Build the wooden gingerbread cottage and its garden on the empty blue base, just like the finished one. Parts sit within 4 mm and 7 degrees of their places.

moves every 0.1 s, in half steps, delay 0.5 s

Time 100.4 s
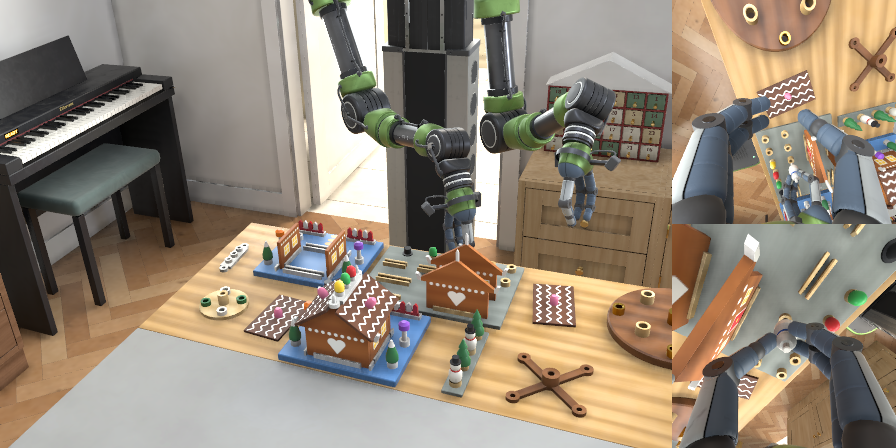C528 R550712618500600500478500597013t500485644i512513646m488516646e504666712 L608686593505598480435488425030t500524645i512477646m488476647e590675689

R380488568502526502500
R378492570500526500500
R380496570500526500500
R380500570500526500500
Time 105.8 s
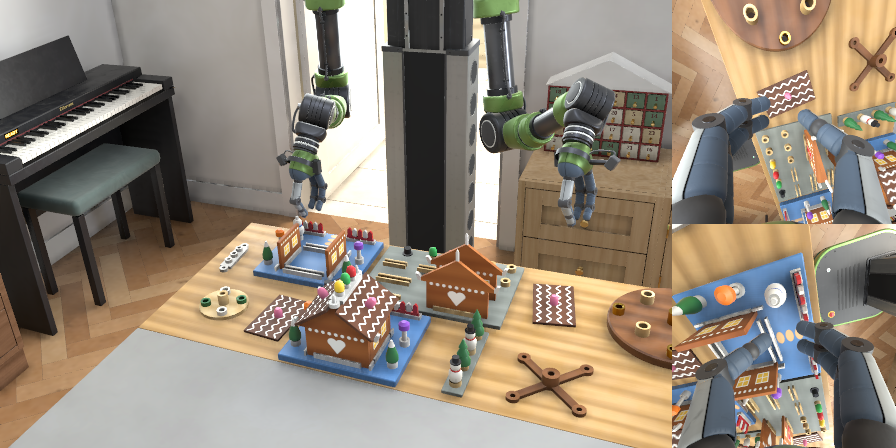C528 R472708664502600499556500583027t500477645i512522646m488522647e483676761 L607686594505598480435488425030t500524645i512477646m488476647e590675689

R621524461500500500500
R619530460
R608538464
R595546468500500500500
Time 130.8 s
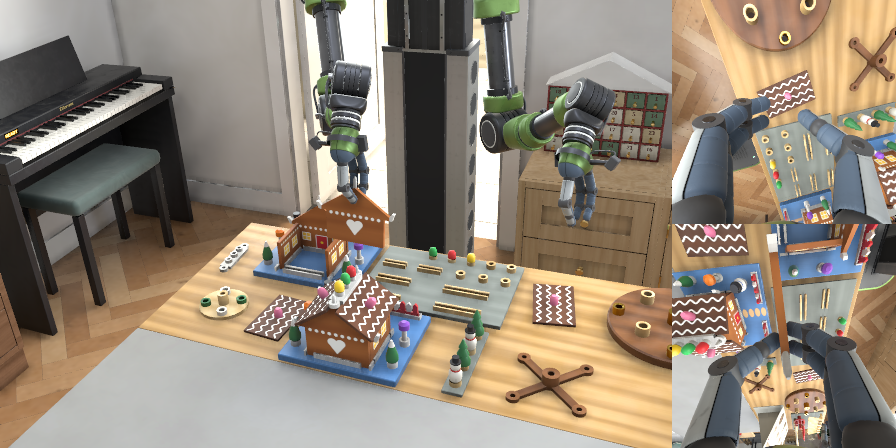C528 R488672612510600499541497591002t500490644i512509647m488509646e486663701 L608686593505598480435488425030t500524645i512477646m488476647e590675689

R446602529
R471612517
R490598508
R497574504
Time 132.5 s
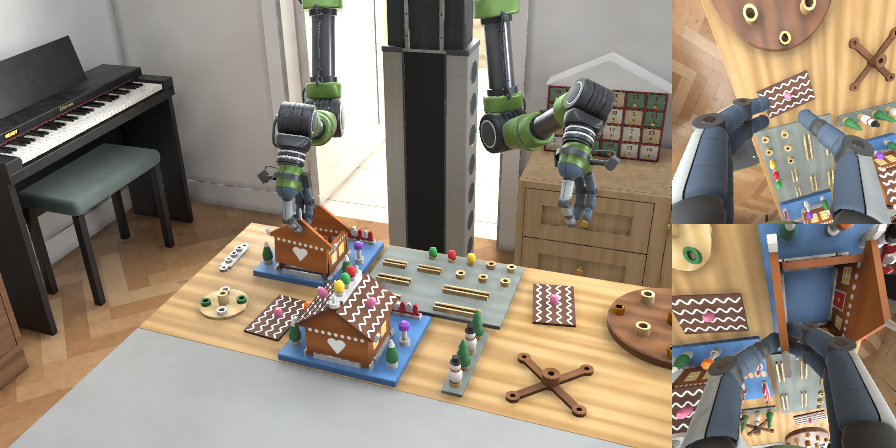C528 R464699626507600505540493591002t500490644i512509647m488509646e478672720 L608686593505598480435488425030t500524645i512477646m488476647e590675689

R499508504496500491500
R486512508493500484500
R482514511493502484500
R486512508
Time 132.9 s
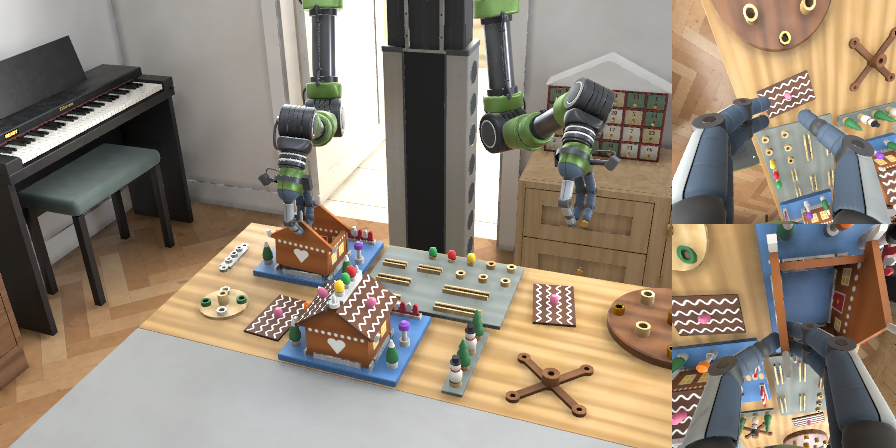C528 R464701626508600505540492591002t500490644i512509647m488509646e479672721 L608686593505598480435488425030t500524645i512477646m488476647e590675689

R495508505
hold
hold
R500500502
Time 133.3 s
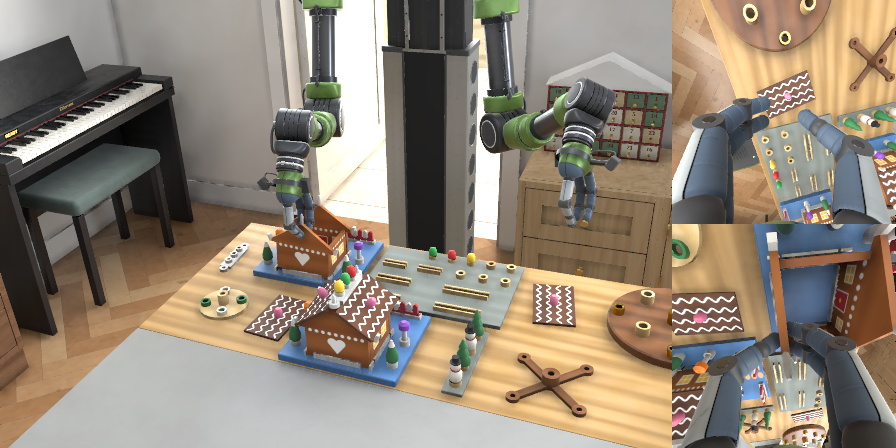C528 R463704627515599502540492591002t500490644i512509647m488509646e478673723 L608686594505598480435488425030t500524645i512477646m488476647e590675689

hold
hold
R500498502t500508497i500492497m500492497
Rt500499500i500499500m500499500
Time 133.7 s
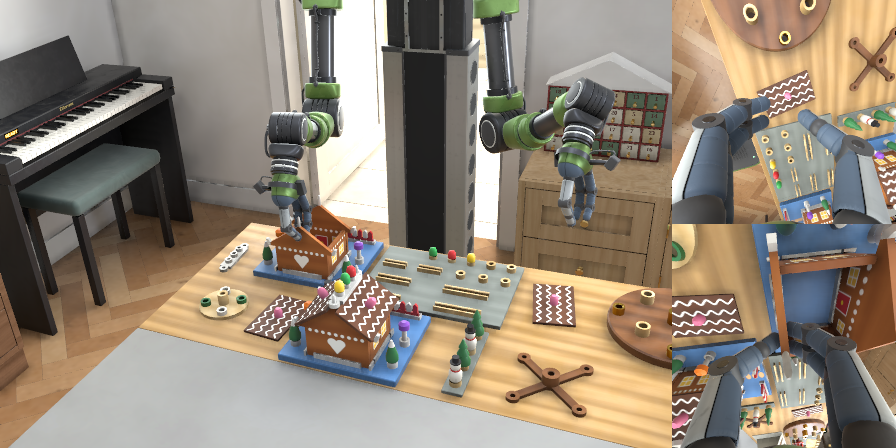C528 R463705627516599501540492591002t500490644i512509647m488509646e477673724 L608686593505598480435488425030t500524645i512477646m488476647e590675689

R500496502t500499500i500501500m500501500
R500492502t500498500i500503500m500503500
R500478502t500497500i500504500m500504500
R500458502t500492500i500510500m500509500
R500426500500502502500
R497400495500506502500m500506500
R489392470499514506500
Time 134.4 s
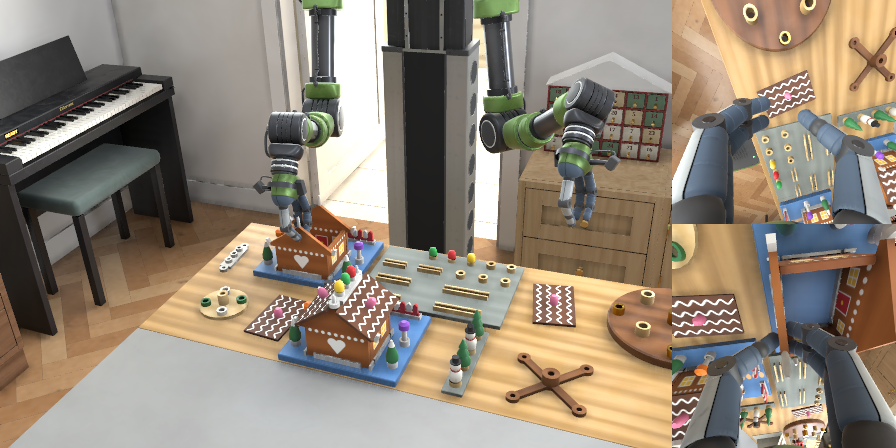C528 R463704627516599501540492591007t500487645i512511647m488511647e477673724 L608686593505598480435488425030t500524645i512477646m488476647e590675689

R478404439501524508500
R466442407500530510500
R460482385502532513500t500499501
R457522378502530513500
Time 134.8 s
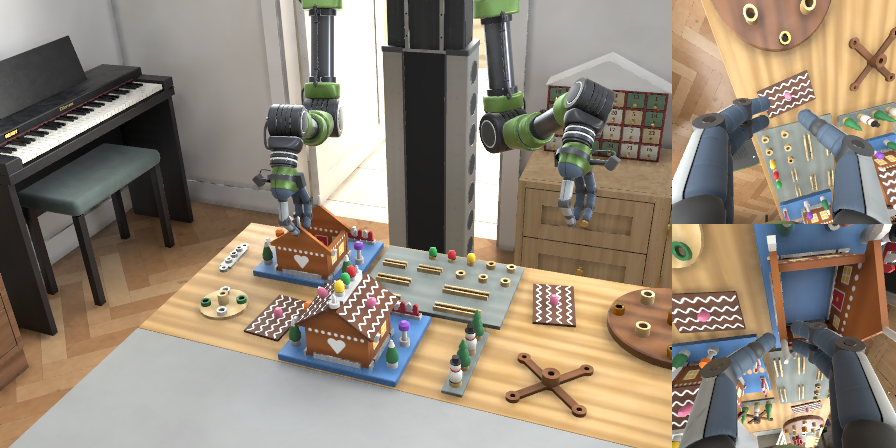C528 R463696627515599501541493591021t500480645i512519647m488518647e477672720 L608686594505598480435488425030t500524645i512477646m488476647e590675689

R458546383502530513500
R462568396500530512500
R469580413500528512500
R480578442500522510500
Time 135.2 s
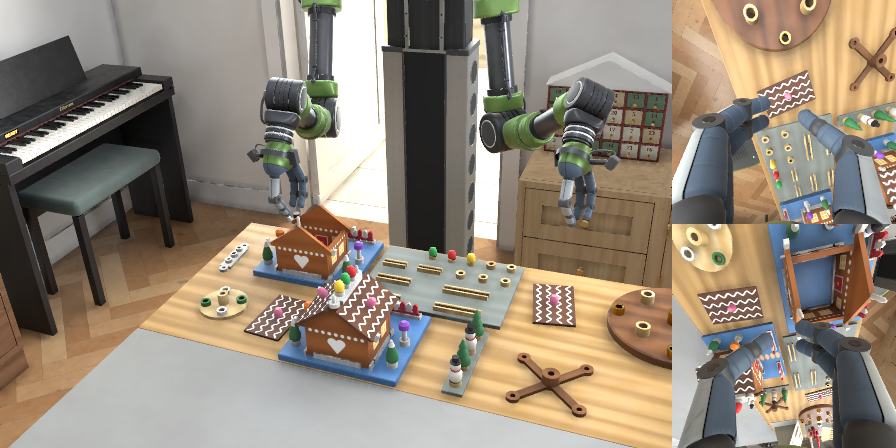C528 R459682616511599499553495585024t500479645i512521647m488520647e475665704 L608686594505598480435488425030t500524645i512477646m488476647e590675689

R489564470499516508500
R496540489
R498520500
hold
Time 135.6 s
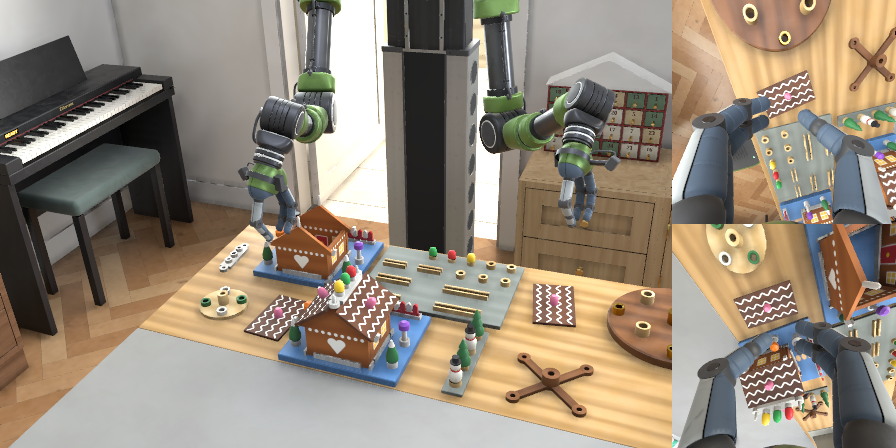C528 R452690596504600500568497574025t500478646i512521647m488520647e474655690 L608686593505598480435488425030t500524645i512477646m488476647e590675689

hold
hold
hold
hold
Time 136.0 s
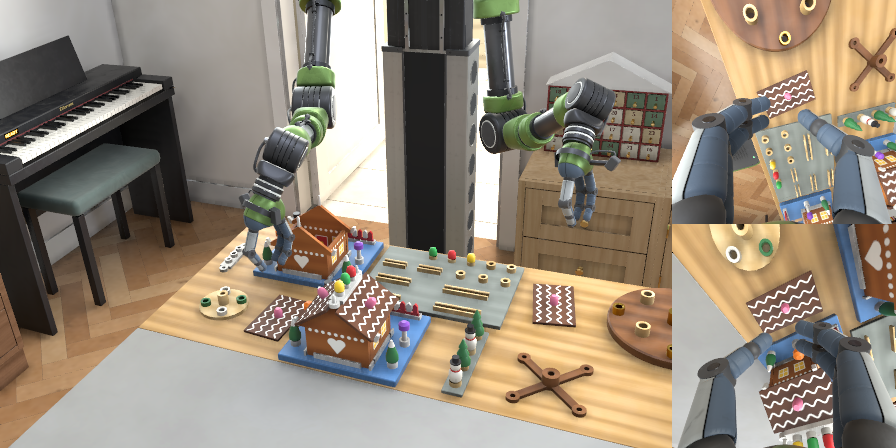C528 R450700590500600500574500567025t500478646i512521647m488520647e474652687 L608686593505598480435488425030t500524645i512477646m488476647e590675689

R497502504 L499502504
R497514504e499512496 L499514504e500516500
R499532504e499530496 L499530504e500534500
R500550502e499544496 L500548502e500548500
R500562502e499550496 L500562502e497554504
R500560502e499550496 L500560502e497554504
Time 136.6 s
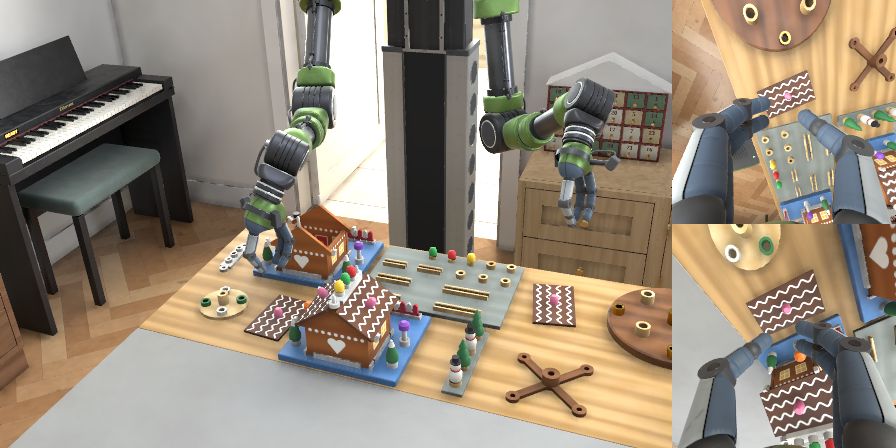C528 R450701590500600500574500567025t500478646i512521647m488520647e474653687 L608686593505598480435488425030t500524645i512477646m488476647e590675689

R499556504e498550498 L500556502e500552502
R499550504e498548498 L500548502e500552500
R499548504e499548496 L497548504e500550500
R500548502e499548496 L497546504e500550500
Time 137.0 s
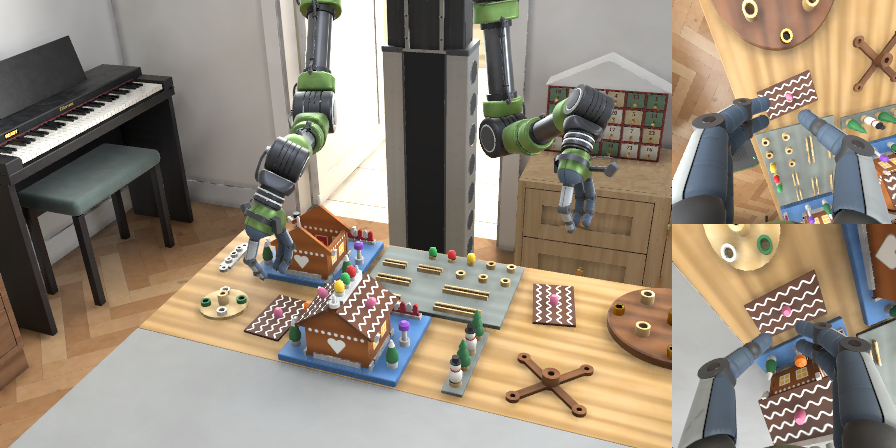C528 R450707590500600500574500567025t500478646i512521647m488520647e474659687 L608692594505598480435488425030t500524645i512477646m488476647e590682689

R500540502e499546496 L498540502e501550494
R500524502e499536496 L500524502e503540492
hold
hold
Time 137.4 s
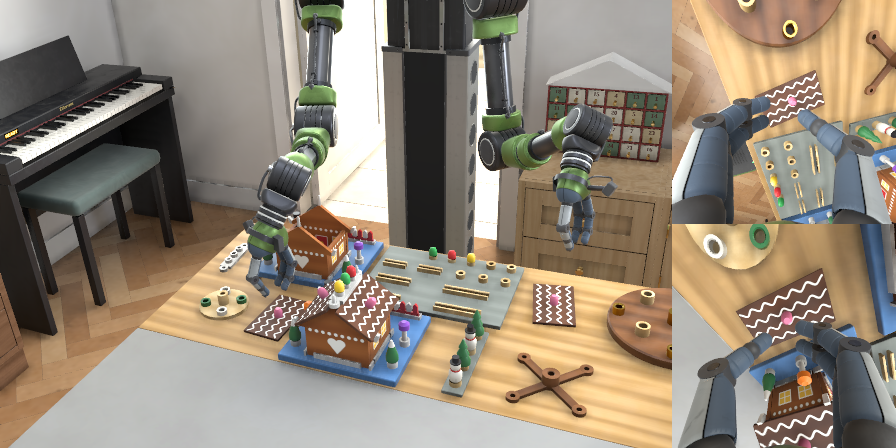C528 R450718590500600500574500567025t500478646i512521647m488520647e474668687 L608703594505598480435488425030t500524645i512477646m488476647e589690690

hold
hold
hold
R500516502
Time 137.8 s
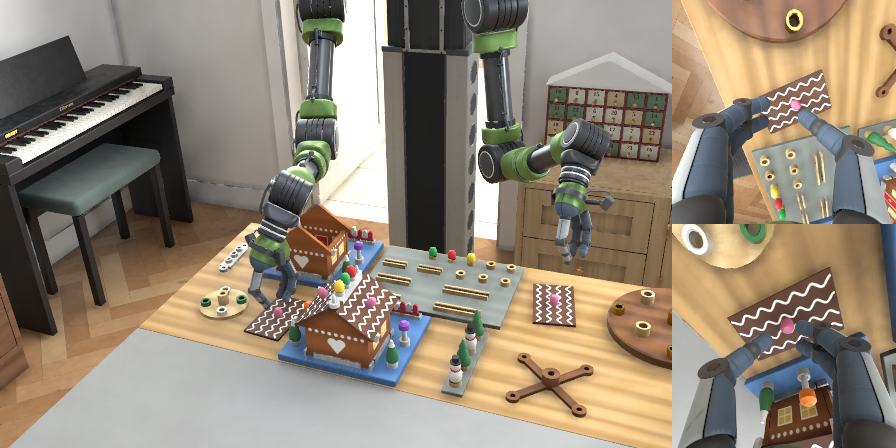C528 R450723590500600500574500567025t500478646i512521647m488520647e474675687 L607708594505598480435488425030t500524645i512477646m488476647e590697689

R500532502500502498500
R499542504
R499540504
R499526504
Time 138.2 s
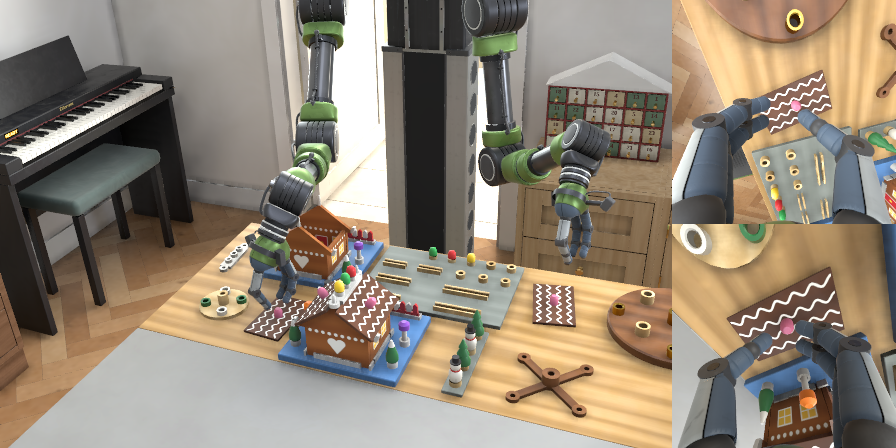C528 R450723590500600500574500567025t500478646i512521647m488520647e474675687 L608708594505598480435488425030t500524645i512477646m488476647e590697689

R499514504
hold
hold
Rt500505500i500495500m500495500
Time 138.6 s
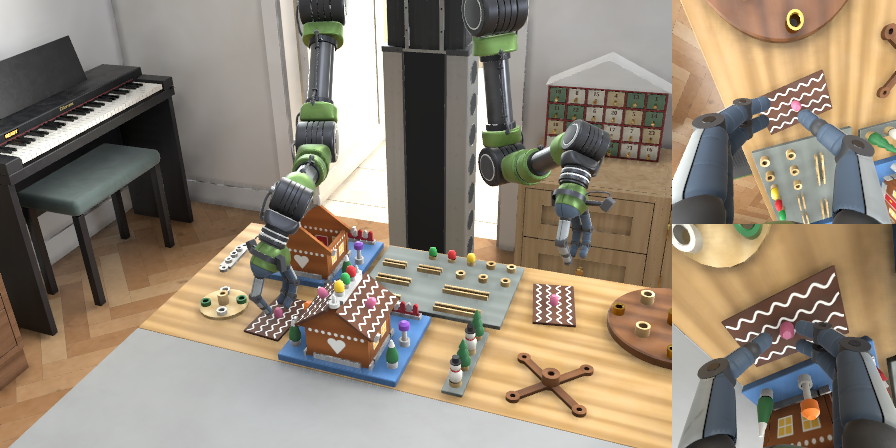C528 R450729590500600500575500567025t500478646i512521647m488520647e474675687 L608708594505598480435488425030t500524645i512477646m488476647e590697689

Rt500506500i500494500m500494500
Rt500506500i500494500
Rt500506500i500494500m500494500
Rt500506500i500494500m500499500
